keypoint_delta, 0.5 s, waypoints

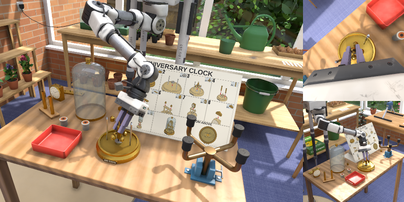R -73 476 622, -39 81 -43, -75 -1 66, 15. Base. Camera 567, 4 50 87, 100 -9 0

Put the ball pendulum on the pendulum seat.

R500517500488500509511500489
